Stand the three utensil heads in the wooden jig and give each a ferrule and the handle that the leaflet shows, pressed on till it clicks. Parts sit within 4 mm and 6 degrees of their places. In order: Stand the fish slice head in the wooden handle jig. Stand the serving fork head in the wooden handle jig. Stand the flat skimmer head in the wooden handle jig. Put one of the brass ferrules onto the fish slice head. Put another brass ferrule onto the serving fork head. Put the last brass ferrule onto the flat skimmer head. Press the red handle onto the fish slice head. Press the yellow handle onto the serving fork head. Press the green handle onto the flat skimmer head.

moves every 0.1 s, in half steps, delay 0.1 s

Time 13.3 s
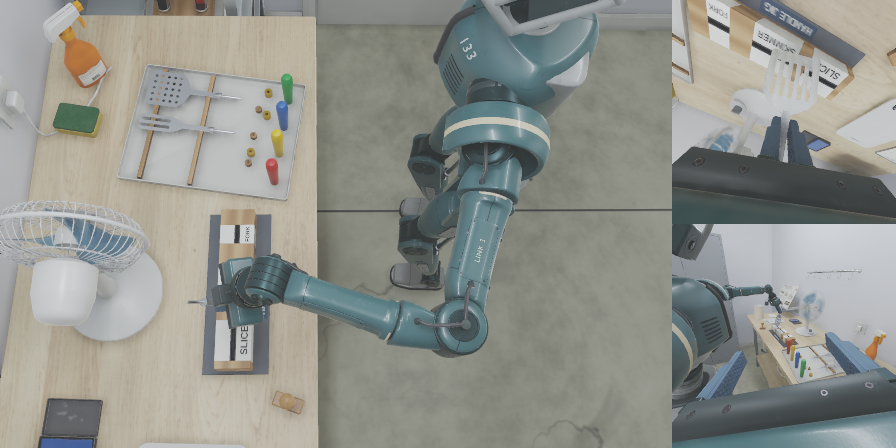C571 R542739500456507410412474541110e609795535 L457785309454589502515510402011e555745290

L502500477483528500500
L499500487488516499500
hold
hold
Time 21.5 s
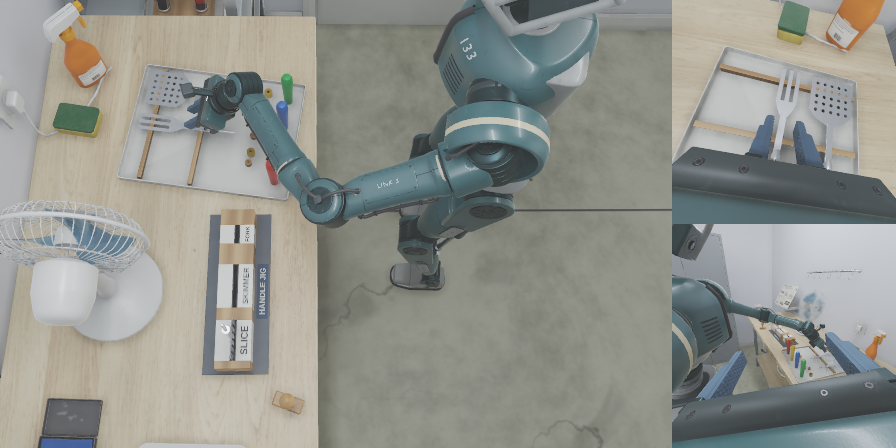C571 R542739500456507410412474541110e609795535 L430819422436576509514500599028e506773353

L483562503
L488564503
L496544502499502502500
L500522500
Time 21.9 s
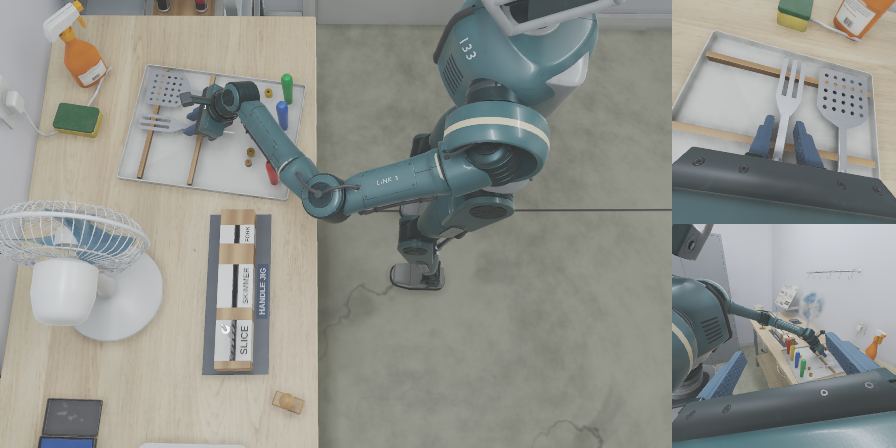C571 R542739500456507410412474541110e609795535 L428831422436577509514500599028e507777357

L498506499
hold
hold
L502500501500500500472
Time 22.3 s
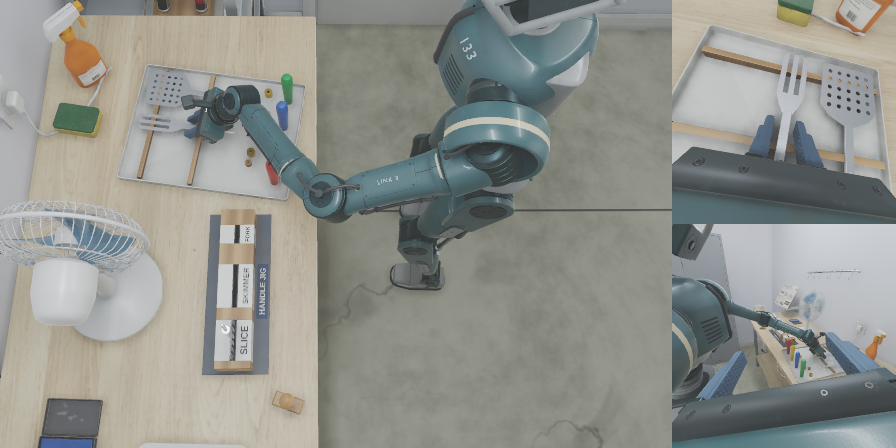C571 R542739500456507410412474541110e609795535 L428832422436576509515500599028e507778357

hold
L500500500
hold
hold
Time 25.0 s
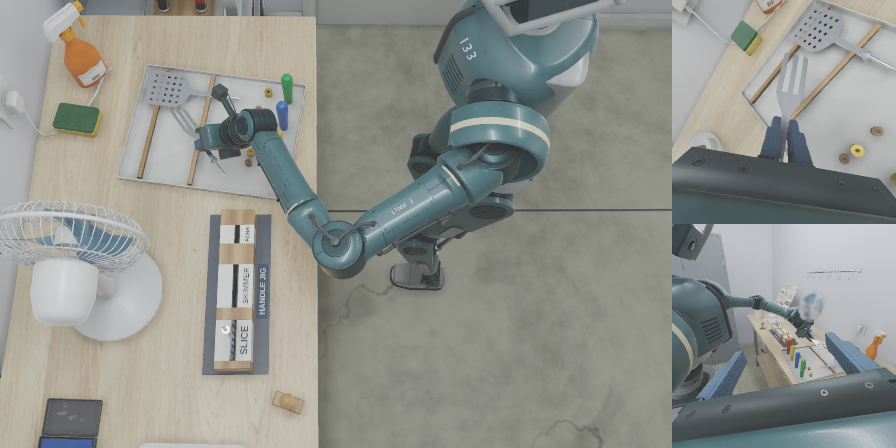C571 R542739500456507410412474541110e609795535 L440809400439577518578553533011e511756325

L518480468480526503500
L517480466479528502500
L517480466480528500500
L517478466480528500500e520472472
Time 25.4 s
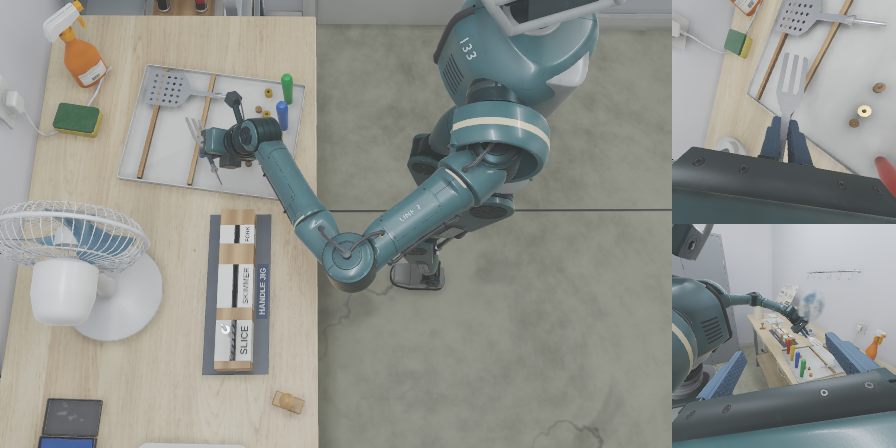C571 R542739500456507410412474541110e609795535 L444805392442579518581558507011e515752318

L517478466479528502500
L517480466479528502500
L517482466480528500500
L516480464480528500500
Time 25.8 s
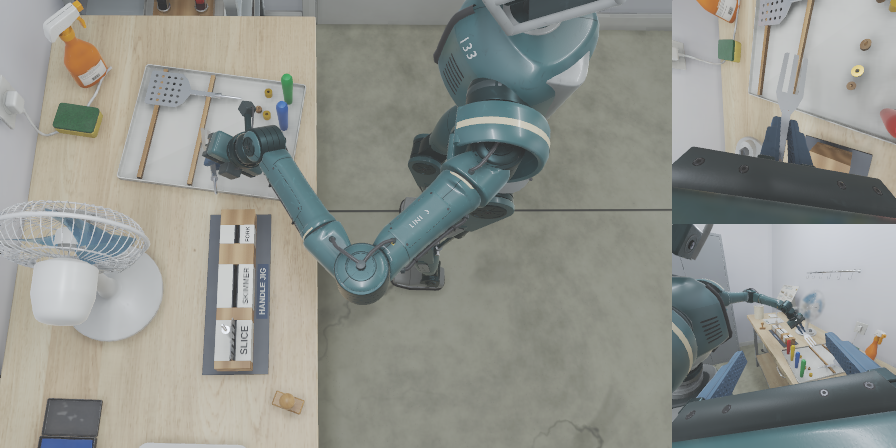C571 R543739500456507410412474541110e609795534 L448800384445581518579558480011e520747312

L516482464480528500500
L516482464480528500500
L516482464478528499500
L516482464477528501500
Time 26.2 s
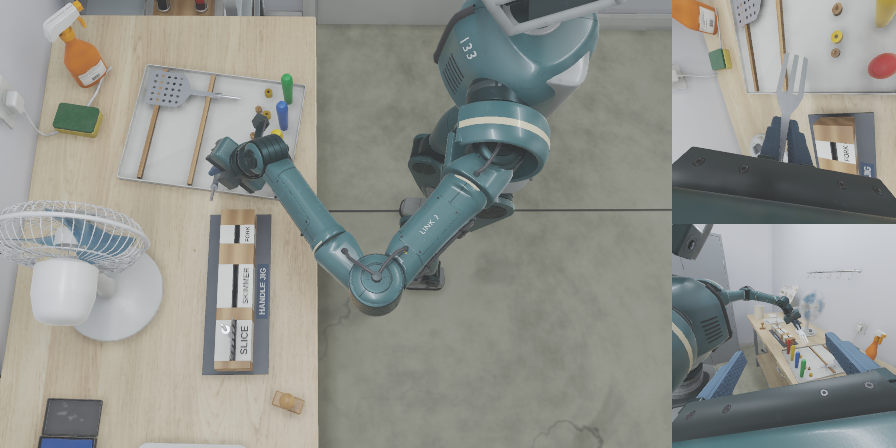C571 R542739500456507410412474541110e609795534 L451796376448584517571553454011e525744307

L516482464479528502500
L514482463480526500500
L514484463478526499500
L513484465478528499500
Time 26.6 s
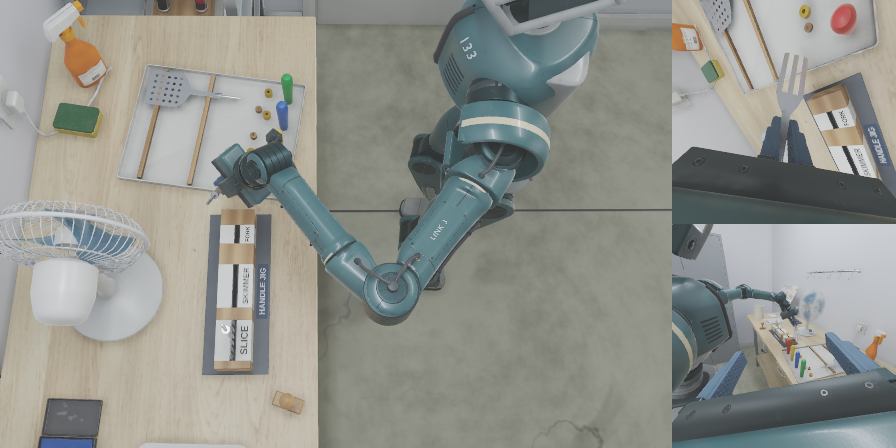C571 R543739500456507410412474541110e609795534 L455792368451586514559544432011e530742303

L513486465478528499500
L513486465480528500500
L511488464480526500500
L511488464478526499500
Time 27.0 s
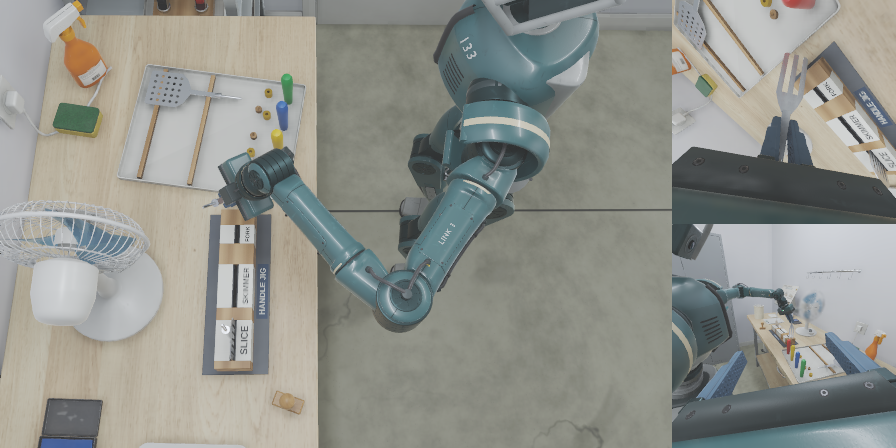C571 R542739500456507410412474541110e609795534 L458789360454588510542532415011e535741300

L510488465478528499500
L509490467478528499500
L506494467478526499500
L505494469478528499500
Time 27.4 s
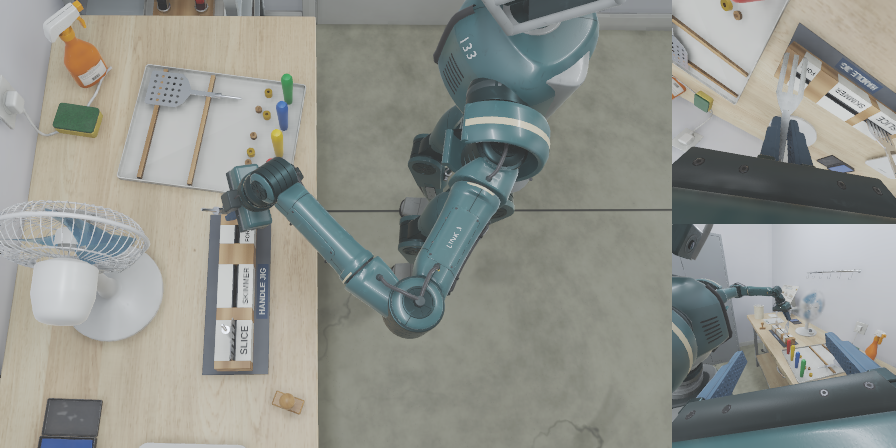C571 R542739500456507410412474541110e609795534 L460787353456590506522517404011e539740298

L503496475480528500500
L500500480482524502500
L498502489487514501500
L500500497496506499500
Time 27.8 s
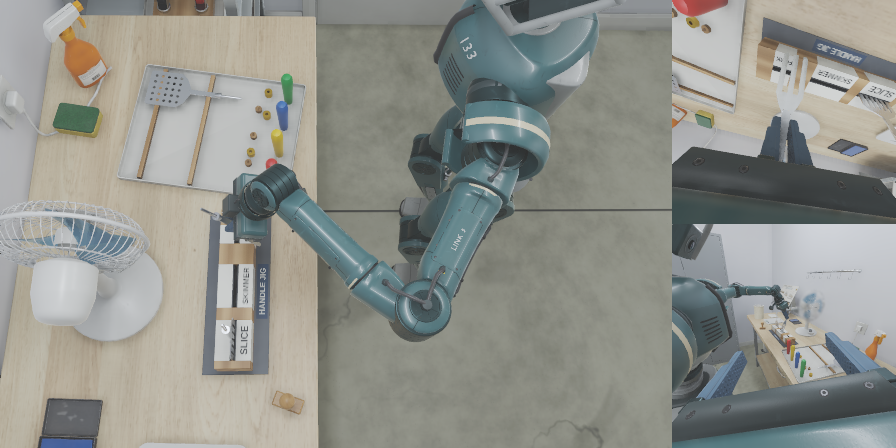C571 R543739500456507410412474541110e609795534 L460786347456590501502502400011e541740296

hold
hold
L500502507501498513500
L498504513500498524500
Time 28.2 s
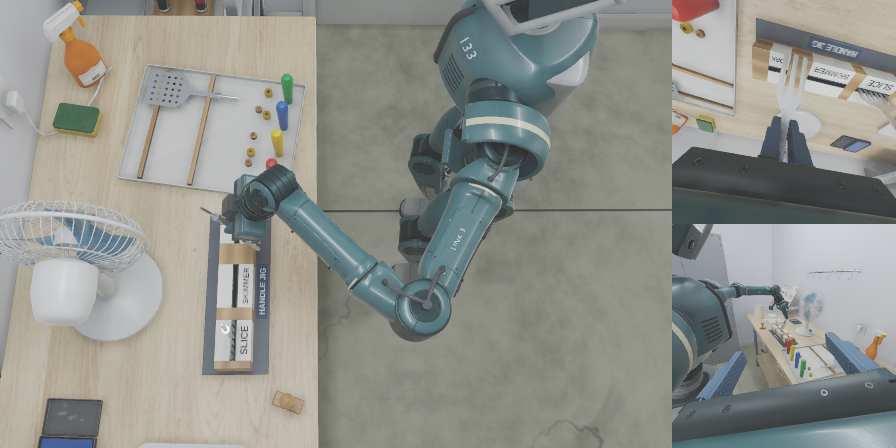C571 R542739500456507410412474541110e609795534 L460786346457590500499500400011e541740296

L501504516499500529500
L501504516499500529500
L500504517501500530500
L500504517500500527500
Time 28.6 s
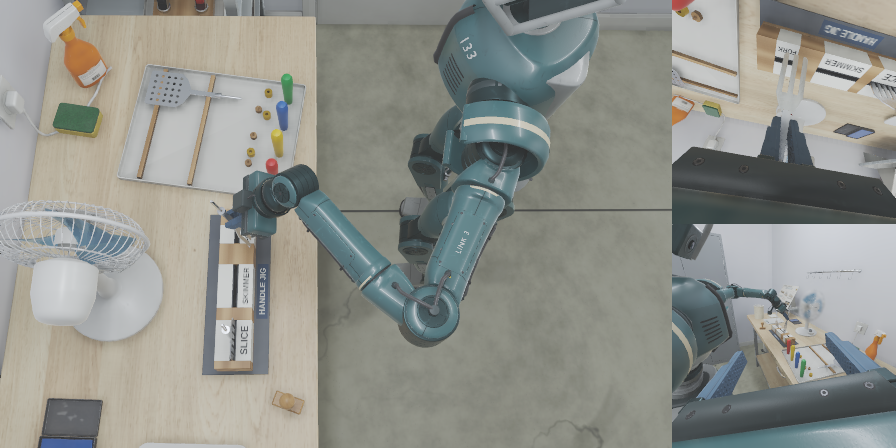C571 R543739500456507410412474541110e609795534 L460787350439579500500499400011e545742294

L497510515500500524500
L493514513501500523500
L497518508
L500518503
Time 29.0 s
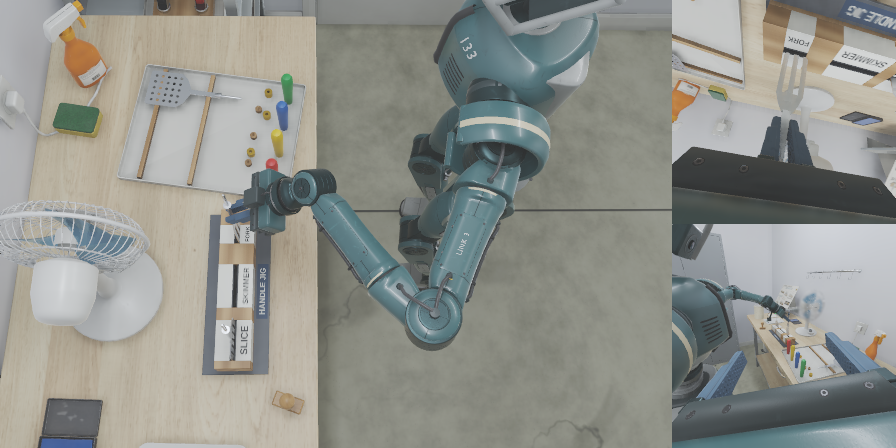C571 R542739500456507410412474541110e609795534 L459789353425566500500500400011e546744294

L500516500
L500514500
L500510500
hold
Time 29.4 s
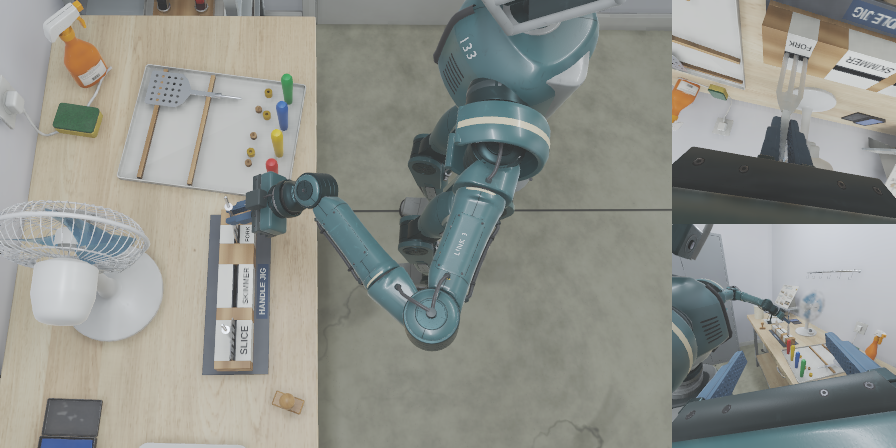C571 R542739500456507410412474541110e609795534 L459793353424565500500500400011e546745294

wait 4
L503498500
hold
hold
hold
L503518500
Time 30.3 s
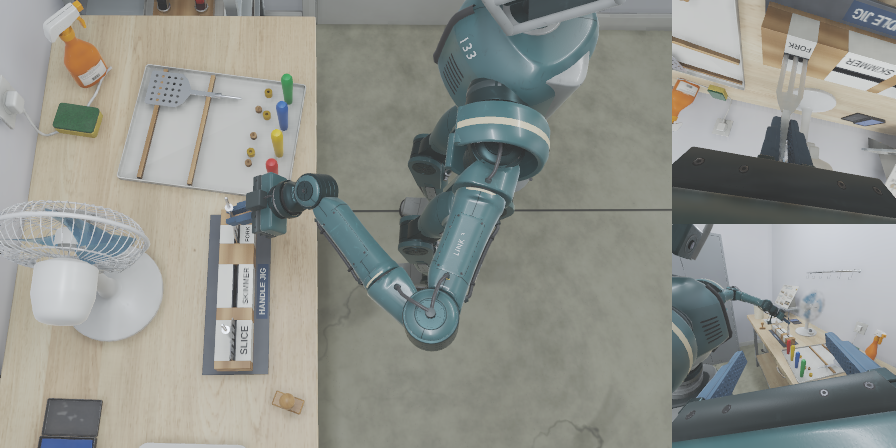C571 R542739500456507410412474541110e609795534 L459793353424565500500500400011e546745294

L502536501
L502544501e486502505
L500540500498502499517
L500524500
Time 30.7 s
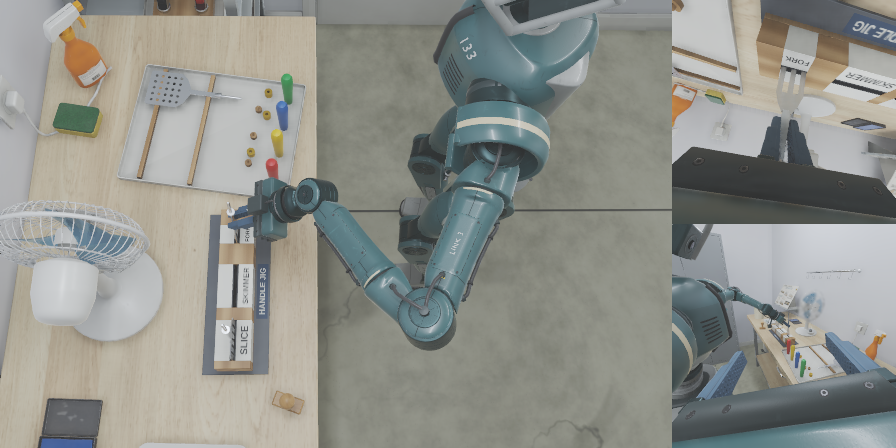C571 R542739500456507410412474541110e609795534 L459800353423564500500500400011e545746294

hold
L500502500501500498500
hold
hold
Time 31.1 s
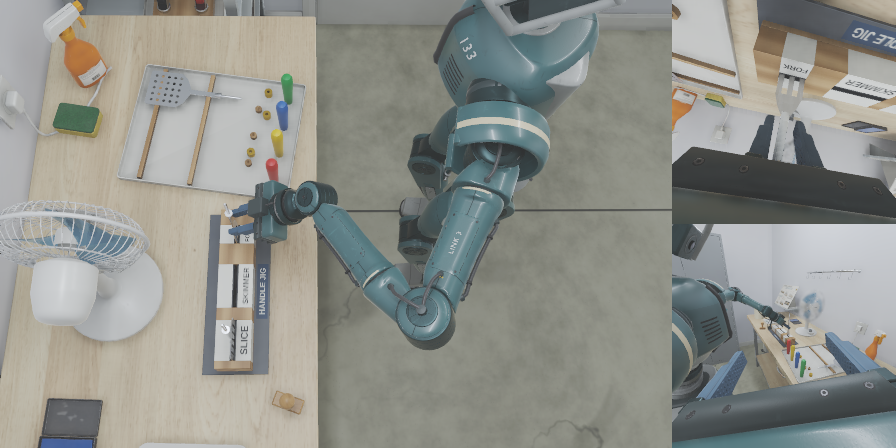C571 R542739500456507410412474541110e609795535 L459802353424565501499500400028e544746295

L524488500500498500500
L546478501503496500500
L542480503513488499500
L525488506520480500500
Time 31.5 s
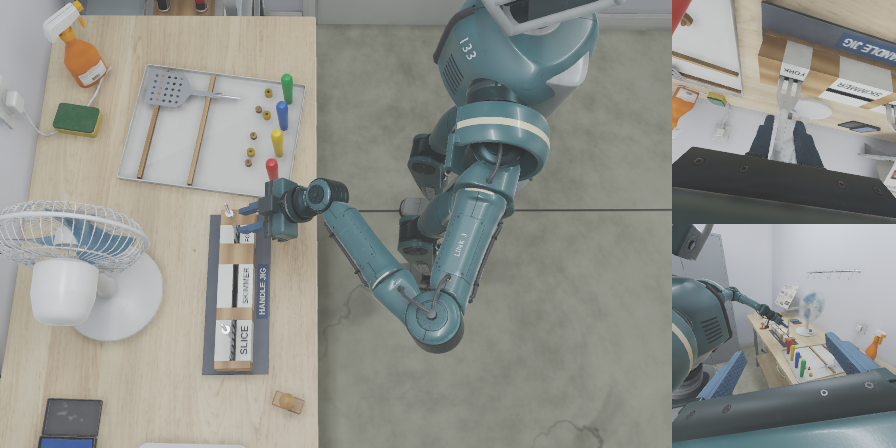C571 R543739500456507410412474541110e609795535 L466799353424565500502502400028e548746293

L512496511524476498500
L506498519526476499500
L501500523524476498500
L497502525524474498500
